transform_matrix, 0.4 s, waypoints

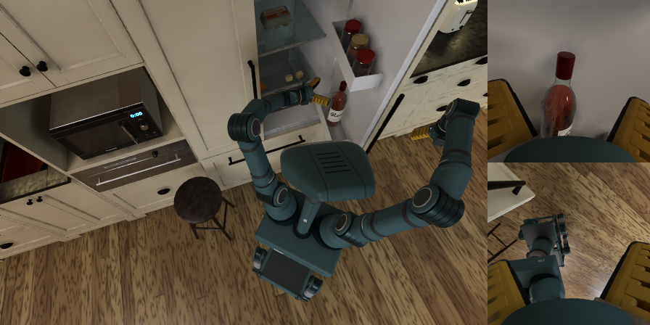R 443 -302 1316, 0 0 -100, 0 -100 0, 87. L 540 149 1311, 65 -75 -9, -76 -65 0, 87. Camera -311 -17 2247, 36 30 -88, 48 -87 -11
right matrix: 1.000 0.000 0.000 0.443 0.000 -1.000 0.000 -0.302 0.000 0.000 -1.000 1.316; gripper: 0.087
left matrix: 0.055 -0.757 0.651 0.540 -0.068 -0.653 -0.754 0.149 0.996 -0.003 -0.087 1.311; gripper: 0.087

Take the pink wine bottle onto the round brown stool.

left matrix: 0.056 -0.757 0.651 0.568 -0.068 -0.653 -0.754 0.124 0.996 -0.002 -0.088 1.304; gripper: 0.054
